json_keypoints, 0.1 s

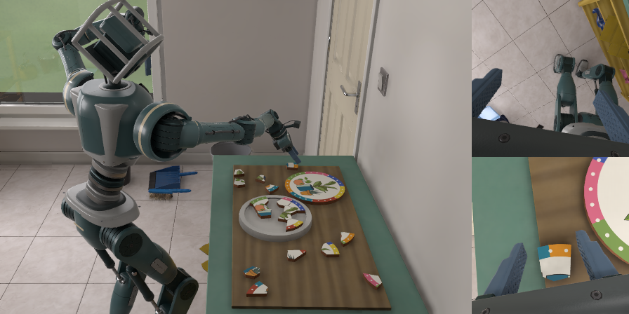R 707 -225 65, 42 -40 -82, -68 -73 0, 60. L 329 301 399, 0 -1 -100, 0 -100 1, 110. Base. Camera -791 -1342 1033, 63 62 -47, 70 -71 1
{"right": {"points": [656.1, -177.2, 162.7, 734.2, -195.4, 64.8, 679.5, -253.8, 64.8]}, "left": {"points": [328.6, 301.7, 518.8, 328.8, 235.7, 399.4, 328.9, 365.7, 398.3]}, "base": [0.0, 0.0, 0.000]}

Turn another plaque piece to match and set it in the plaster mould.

{"right": {"points": [657.0, -178.6, 144.8, 734.0, -197.9, 46.9, 681.4, -254.1, 46.9]}, "left": {"points": [328.7, 301.5, 518.6, 328.8, 235.5, 399.1, 328.9, 365.5, 398.1]}, "base": [-0.2, -0.1, 0.000]}
